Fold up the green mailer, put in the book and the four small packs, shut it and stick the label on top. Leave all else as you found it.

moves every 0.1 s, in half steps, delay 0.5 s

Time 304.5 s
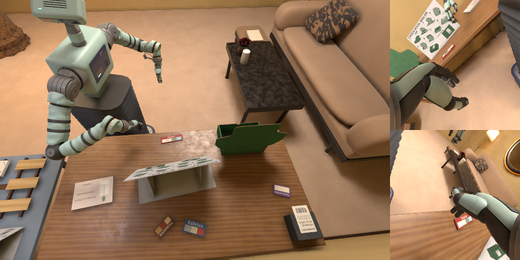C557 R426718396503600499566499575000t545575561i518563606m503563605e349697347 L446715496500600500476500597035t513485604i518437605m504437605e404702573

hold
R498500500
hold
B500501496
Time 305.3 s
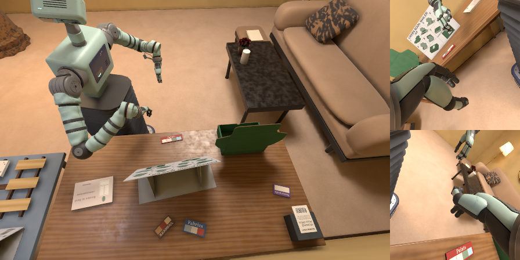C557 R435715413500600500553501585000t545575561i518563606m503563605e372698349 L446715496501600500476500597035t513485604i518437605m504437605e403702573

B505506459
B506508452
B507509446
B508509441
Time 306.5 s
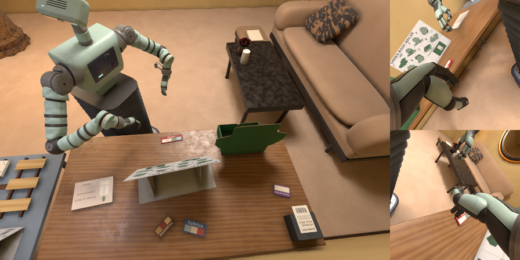C557 R416715390500600500583500556000t545575561i518563606m503563605e332698358 L460715462500600500517500599035t513485604i518437605m504437605e452702549

B511513420
B510512421
B510511424
B510511427
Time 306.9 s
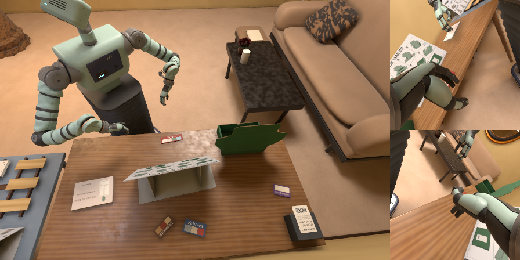C557 R400715381500600500594500534000t545575561i518563606m503563605e312698370 L461715440500600500541500591035t513485604i518437605m504437605e475702527

B509511431
B509510436
B508510440
B507509445
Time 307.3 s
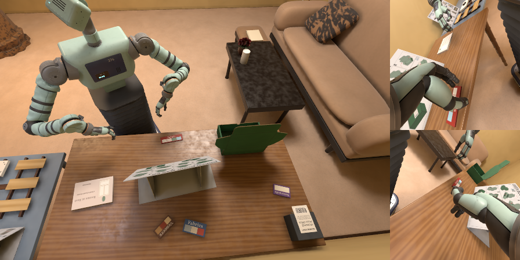C557 R384715376500600500599500510000t545575561i518563606m503563605e295698387 L457715419500600499562500579035t513485604i518437605m504437605e491702499

B506507452
B506506459
B505506466
B503505473
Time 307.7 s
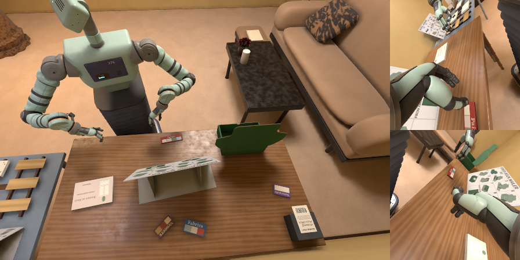C557 R368715375500600500599500488000t545575561i518563606m503563605e284698404 L448715400500600500578500563035t513485604i518437605m504437605e499702474

B502503480
B502502488
hold
hold
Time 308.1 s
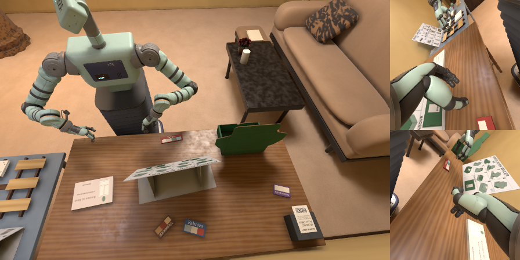C557 R359715376500600500597500476000t545575561i518563606m503563605e280698416 L442715391500600500585500553035t513485604i518437605m504437605e502702457

hold
hold
E509501
E532502
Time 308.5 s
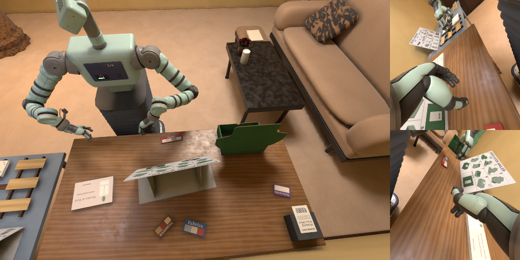C557 R357715377500600500596500473000t545575560i518563606m503563605e278698420 L440715389500600499586500550035t513485604i518437605m504437605e502702452

E564504
E596506
E621507
E635508
E636508
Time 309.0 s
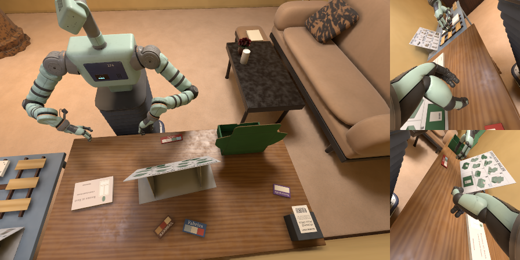C557 R357715377500600500596500473000t545575561i518563606m503563605e279698420 L440715389500600499586500550035t513485604i518437605m504437605e502702452

E623508
E598506
E562504
hold
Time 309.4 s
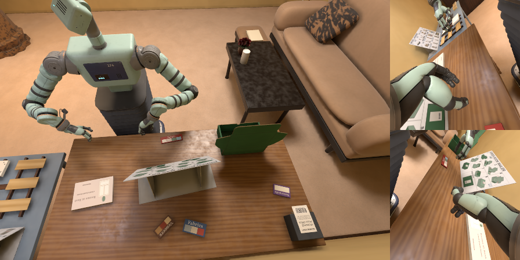C557 R357715377500600500596500473000t545575561i518563606m503563605e279698420 L440715389500600499586500551035t513485604i518437605m504437605e502702452

hold
hold
hold
hold
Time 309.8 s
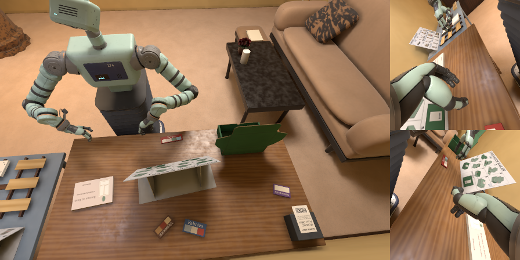C557 R357715377500600500596500473000t545575560i518563606m503563605e279698420 L440715389500600499586500551035t513485604i518437605m504437605e502702452

hold
R494510470500512500500t503498502i500498500m500498500 L484510470500486500500t500501500i500498500m500498500
R490516439500524500500t510485515i500504500m500504500 L466516438500472500500t500507500i500493500m500493500
R489520429500528500500t505467530i500510500m500510500 L459518429498468500500t500513500i500487500m500487500e452524442
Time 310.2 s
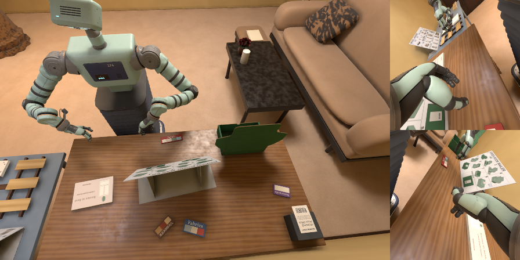C557 R357715377500600500596500473000t545575560i518563606m503563605e279698420 L440715389500600499586500550035t513485604i518437605m504437605e502702452

R489520429498530498500t484445539i500515500m500515500 L461518428498466500500t500517500i500484500m500484500e445524447
R489518429498530498500t462435531i500517500m500517500 L461518428498466500500t500516500i500486500m500484500e445518447
R489516431498528500500t465448516i500513500m500514500 L459518431496466501500t500511500i500490500e443514447
R489518431498528500500t476469503 L461518430496466501500e439512449
R489520429496530501500t492486498i500503499 L461518428496466501500
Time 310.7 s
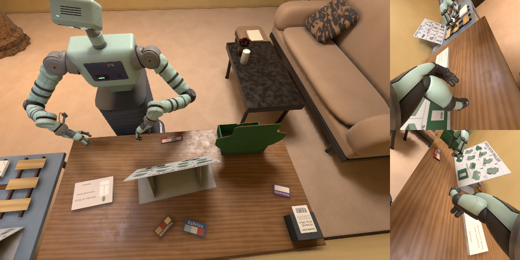C557 R355718366500600501591501460000t553563574i518566606m503567606e281699417 L435718378500600500577500564047t513490604i518430605m504431605e495706443

R489518427496530501500t495495499i500501500e533508476 L458518427496466501500
R491518429498530500500 L461518428498466500500
R491518431498530500500 L461518430498466500500
R491518431498530500500 L461516428496468501500
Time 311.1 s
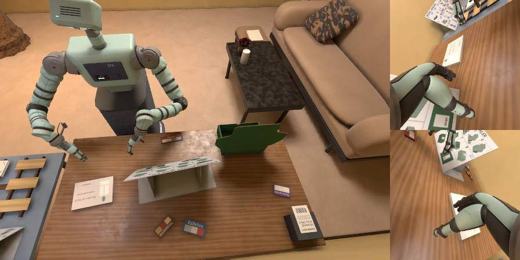C557 R353722350501600501581500441073t518498606i518585606m503584606e286701413 L426722362500600500558500582078t513506604i518415605m504415605e483709432

R491518431498530500500 L461518428496468499500
R489518429496528501500 L459518431496466499500e452462442
R489518429496528501500 L459516431496466501500e469442431
R491518429498530500500 L463516428496466501500e463432430
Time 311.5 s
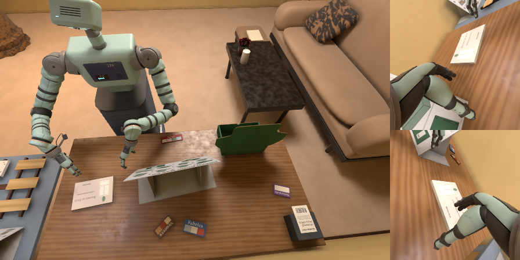C557 R350726332501600500563500422079t513493604i518586605m503585606e293702408 L416726344500600500532500595079t513507604i518415605m504415605e468709422

R493518430498530500500 L462516426496466501500e438434439
R492516437496526502500 L465514432496470502500
R493510463496516502500 L479508462498482500500
R499502490498506500500 L493502491
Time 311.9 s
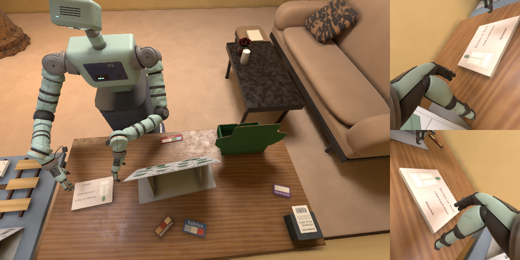C557 R348729317501600499547499412079t513493604i518585605m503585606e301701401 L408730329501600499510501599079t513507604i518415605m504415605e458701409

hold
hold
hold
hold
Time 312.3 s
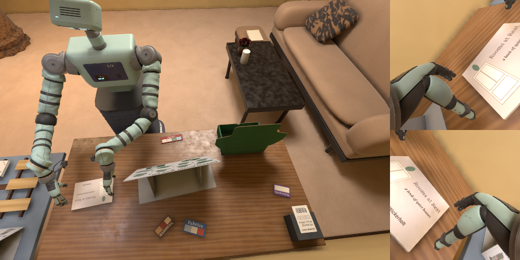C557 R346733304500600499531499405079t513493604i518585605m503586606e309698394 L401733316501600499490501599079t513507604i518415605m504415605e444690400

R500502500 L500502500
hold
L502500502
L502500502
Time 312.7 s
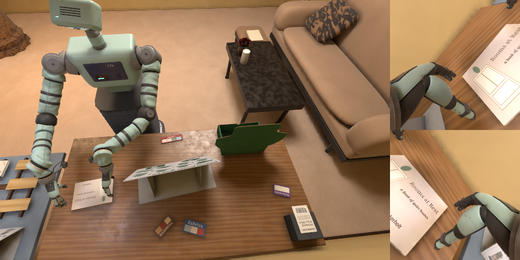C557 R346732304501600499530498405079t513493604i518585605m503586606e309698394 L401733316501600498489502599079t513507604i518415605m504415605e444690400

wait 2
Lt500504499i500503500m500506500
Li501515502
Li501522502
Li502522500m500502500
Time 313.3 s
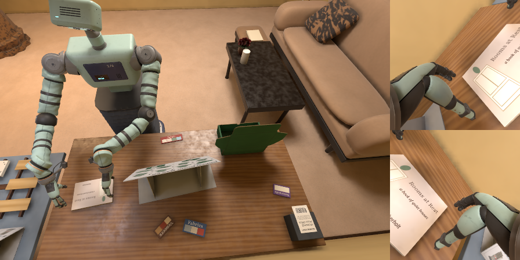C557 R346733304501600498530498405079t513493604i518585605m503586606e309698394 L401733315501600498489502599079t513507604i518415605m504415605e444690400

Li501522498
Li499521495
Li498520493
Li498519491
Li498515491
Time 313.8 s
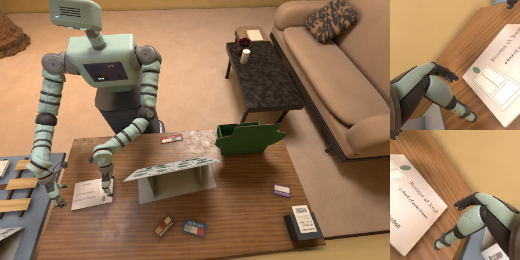C557 R346733304501600498530498405079t513493604i518585605m503586606e309698394 L401733315501600498489502599069t513510603i519435607m504421605e444690400

Li498510492
Li498506493
Li500504494
Li500503494
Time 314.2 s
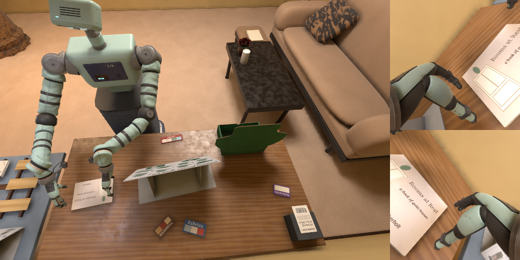C557 R346733304501600498530498405079t513493604i518585605m503586606e309698394 L401733315501600498489502599057t513511603i518461600m504421605e444690400

Li500503494
Li500502494
L502500504i500502494
Li500501494
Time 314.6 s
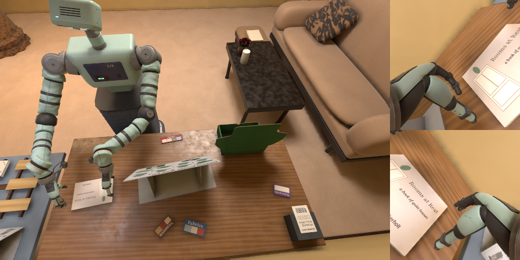C557 R346733304501600498530498405079t513493604i518585605m503586606e309698394 L401733315501600498489502599051t513511603i516472590m504421605e444690400

Li500501494
Li500500494
Li500500494
Rt500496499m500493500 Li500499494
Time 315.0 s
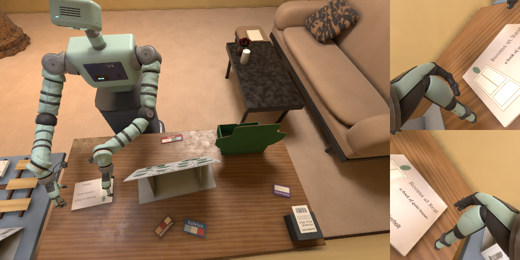C557 R346733304501600498530498405079t513493604i518585605m503586606e309698394 L401733315501600498489502599050t513510603i516475583m504421605e444690400

Ri501488503 Li500499494
Ri501478503 Li500499494
Ri502477502 Li500498494
Ri501477500 Li500498494
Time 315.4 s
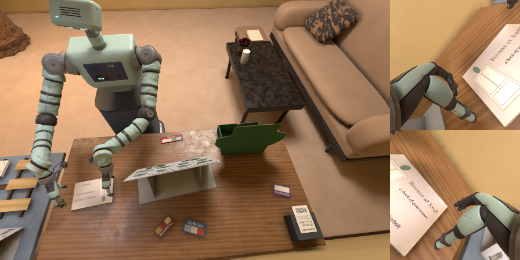C557 R346733304501600498530498405079t513493604i518585605m503585606e309698394 L401733315501600498489502599049t513510603i516475574m504421605e444690400

Ri499478497 Li500498495
Ri498479495 Li500497495
Ri499488497 Li500497495
Ri499492496 Li501497495
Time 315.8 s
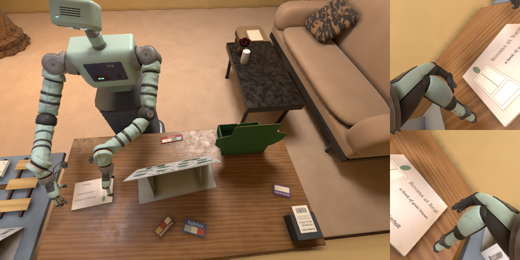C557 R346733304501600498530498405069t513490603i519564608m503579606e309698394 L401733315501600498489502599050t513510603i516474566m504421605e444690400

Ri499495497 Li501497496
Li501496496
Ri499496496 Li500496496
Ri500496496
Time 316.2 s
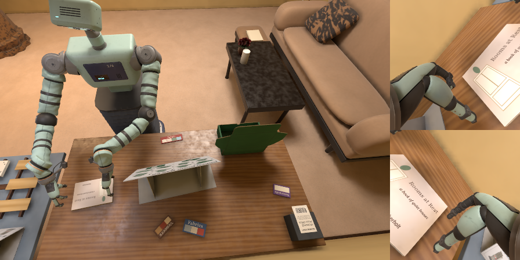C557 R346733304501600498530498405058t513490603i518542605m503579606e309698394 L401733315501600498489502599052t513510603i516471560m504421605e444690400

Ri500496496 Li500499499
Ri500496495
Ri499496495
R502498504i499496495
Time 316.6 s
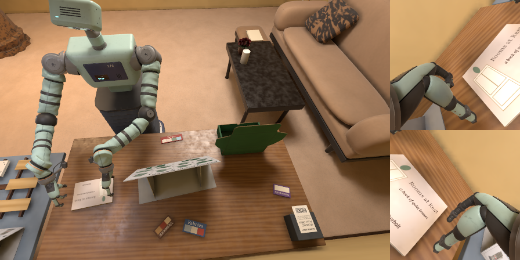C557 R346733304501600498530498405055t513490603i517536601m503579606e309698394 L401733315501600498489502599054t513511603i517466554m504421605e444690400

Ri500497494
Ri500497495
Ri500498495
R500506502i500498494 L502506502
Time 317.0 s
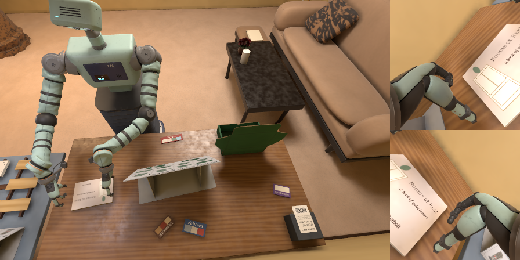C557 R346733304501600498530498405052t513490603i517531595m503579606e309698394 L401733315501600498489502599055t513511603i517465553m504421605e444690400

R502534502i500498494 L502534502
R504562501i500499494 L502560502
R502562502i500499494 L500560502
R504548503i500499494 L498548502
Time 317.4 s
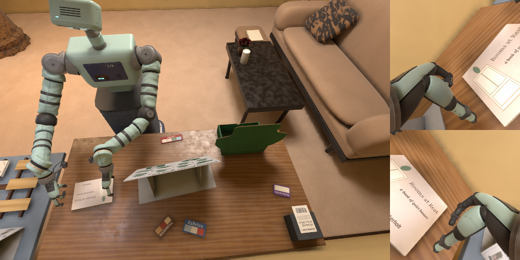C557 R346732304501600498530498405050t513490603i516527588m503579606e309698394 L401733315501600498489502599055t513511603i517465553m504421605e444690400

R511526505i500500494 L494526501
R517506506i500500494 L486508500
R519500508i500501494 L484502500
R519500506i500501494 L484500500
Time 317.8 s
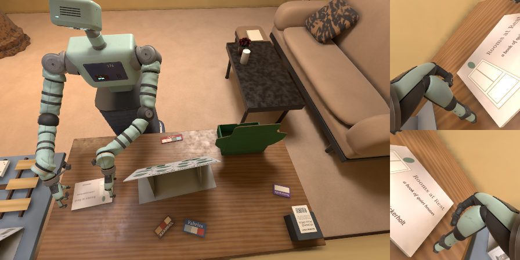C557 R346743304501600499530499405049t513490603i516525580m503579606e311700395 L401743315501600498489502599055t513511603i517465553m504421605e441691400

R519500504i500501494 L484500500
R521500505t504499500i500502494m502501499 L482500498t504500500m501500501
R519500506t509500500i500502494m505501499 L486500500498500502500t509499501m503500501
Rt515500501i500502495m509501499 L488500502t515498501m507499501
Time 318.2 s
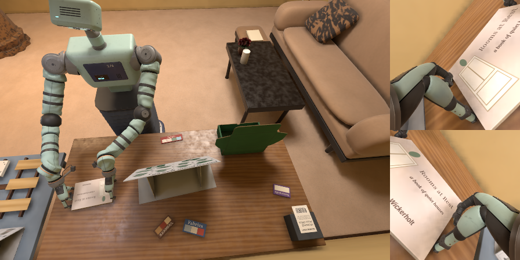C557 R349746305501600498530498405049t512490603i516525572m503579606e313701395 L399746315501600498489502599055t512511603i517465553m504421605e437689400

Rt521501500i500503495 Lt522495502m510497501e493486493
Rt524504501i500503496m510501500 Lt526492502m510496501
Rt526505500i501503496m510501500 Lt527490501m510494500
R521496503 L482498504
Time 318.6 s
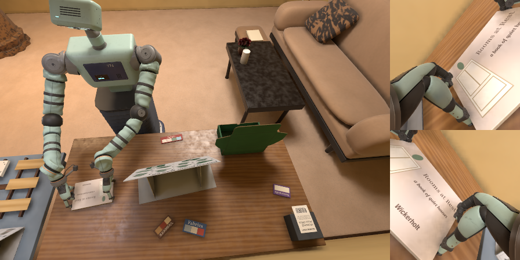C557 R351746305500600499529499404050t507489602i516527564m500578605e314702395 L397746314502600497488503599055t506512602i517465553m500423605e434688400

R523484503 L482484502
R523464503t502498499i500504496m501499500 L480464501
R523440505t501497499 L478440503t504504499m499502499
R523424509t505498499m502498501 L481422507t506502500m497504498
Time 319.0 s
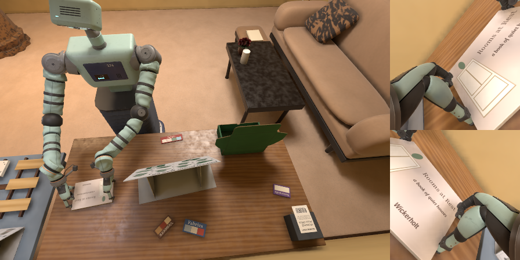C557 R350746305499600499529499404052t511490603i516530558m503579605e314701395 L398746314502600497489503599054t510511603i517465553m504423606e435687399

R522418515t512504502m507499501 L487416512t507496501m497505497
R521420522t515506502m509500501 L494418519t514494502m502502498
R530440543500500498500t515507502m510500500 L505438538500502502500t521495501m507499500
R541460565500502500500 L516460559t527496500m509497502e544528516
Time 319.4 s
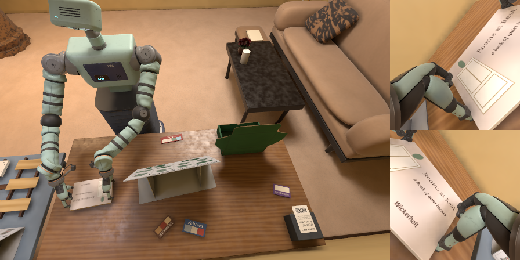C557 R350739304500600499529499404053t507491602i517534554m499578605e312700395 L397740314502600498489503599053t511509603i517465553m504420606e438688399

R548476579 L521474572500502500500e557526519
R553486584502500498500 L520484578500504500500e555524521
R553492586t511493499m502497499 L520490578e542528529
R551494586502500498500t513496500m503495499 L518492576502502502500t502504500m502500500e532532532
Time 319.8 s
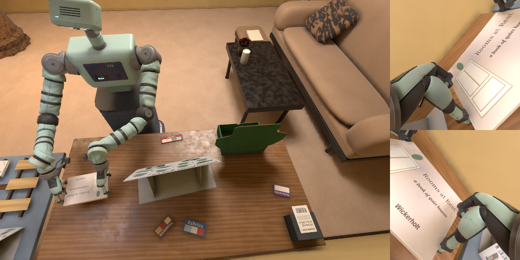C557 R352724309500600498529498404052t508493603i517535554m502580606e310700395 L399724318501600497490503599052t507509603i517465553m499423603e445690400

R551494586t515502502m504493498 L518492576502502502500t503503500m503500500
R549494586502500498500t517504502m508494498 L520494576502502502500t506497501m504500500
R549492584t517506502m509497499 L522492576t514493502m509499500
R549492584502502498500t515507502m509500500 L522492578502504500500t522494501
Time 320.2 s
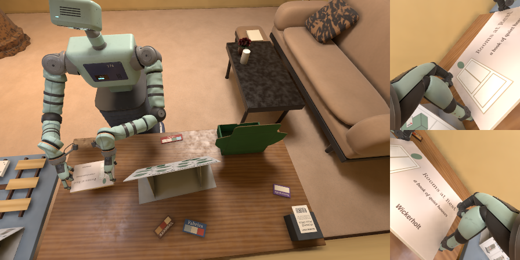C557 R359720326499600498526498404052t507493603i517535554m502581606e309706402 L407720334502600496492504600052t512508603i517465553m502421605e460698407

R549494584 L522494578t527496500m510500499e523522539
R549494584502500500500 L520494576502504502500
R551494586 L520494576502506502500
R549492580502500498500e550520530 L517494570t504505500m502501501
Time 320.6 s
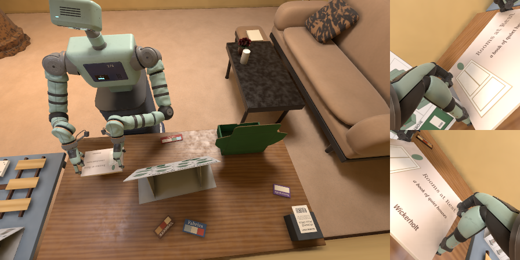C557 R367719344500600498525498403053t509490603i517535554m501576604e312713410 L414719351501600496493504600053t505509603i517465553m500421605e468706417

R537494552e532508512 L504496544t507503500m503502501
R523500521e520502499 L490500515t511497501m504501502
Re516500496 Lt520495501m510501501
Lt525494501m510500500
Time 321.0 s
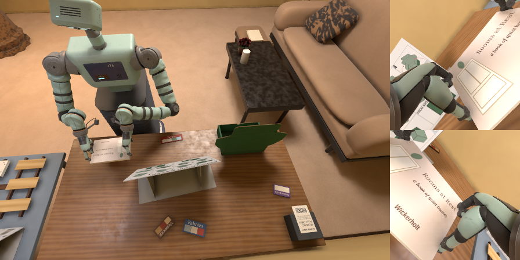C557 R374717361499600498522498402052t507492603i517535554m502579604e319719418 L422717367501600496496504600051t510507603i517465553m502421605e475711429

R513500506500496498500 L486500504t525496500
B500503499
R517498508 B500509499
B499515500
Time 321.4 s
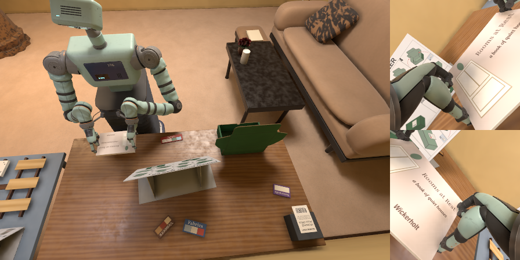C557 R377717367499600498521498402052t508492603i517535554m502578604e322720420 L424717373501600497496503600053t506509603i517465553m499422606e477712432

B499521500
B499528499
B498533499
B497538499
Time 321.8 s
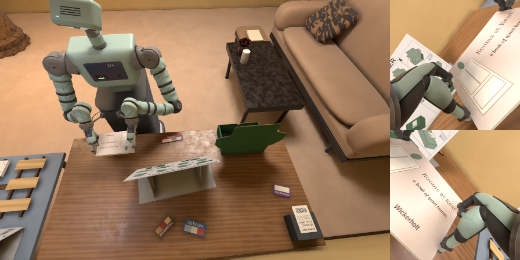C557 R377717367500600498521498402052t508492603i517535554m502578604e323720421 L425717373502600497496503600051t509507603i517465553m501421606e479712433

B498544498
B498549498
B497553499
B497557499
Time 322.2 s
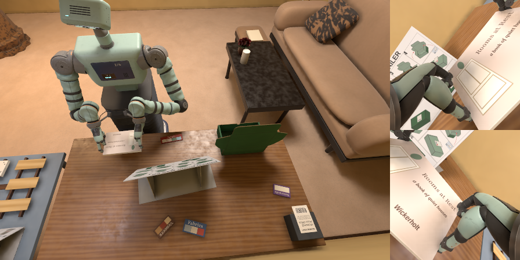C557 R389717369500600498521499402052t508492603i517535554m502578604e335720423 L437717375502600497497503600051t509507603i517465553m501421606e490712435

B497561498
B496564498
B496566498
B497568498
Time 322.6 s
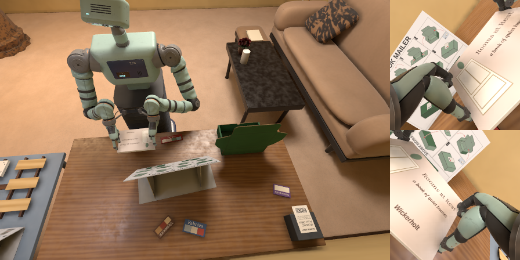C557 R410717373500600498520499402052t508492603i517535554m502578604e356720427 L458717379502600497497503600051t509507603i517465553m501421606e511712438

B497570498
B496571498
B496572498
B496572498
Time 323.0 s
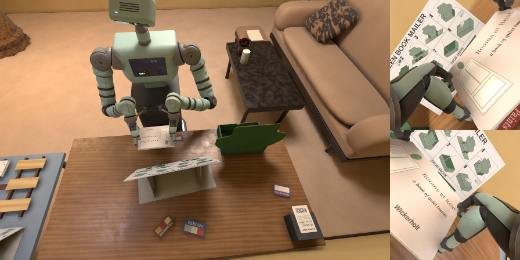C557 R437717378499600498520498402052t508492603i517535554m502578604e383720432 L485717384501600497498503600051t509507603i517465553m501421606e539712443

B496570498
B497569498
B497567498
B496565498
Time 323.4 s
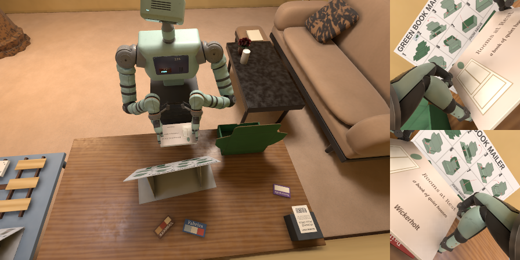C557 R468717383499600498519498402052t508492603i517535554m502578604e414720438 L516717389501600497498503600051t509507603i517465553m501421606e570712447

B497562498
B497559498
B497555498
B497550499
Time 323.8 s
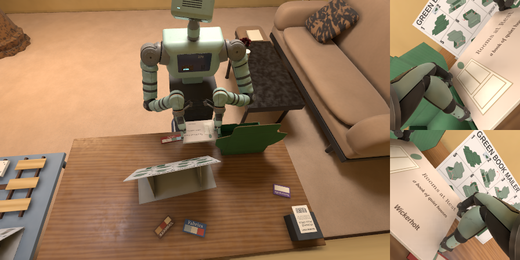C557 R498717389499600498518498402052t508492603i517535554m502578604e445720444 L546717394501600497499503600051t509507603i517465553m501421606e600712452

B498546499
B498541499
B498535499
B498530499
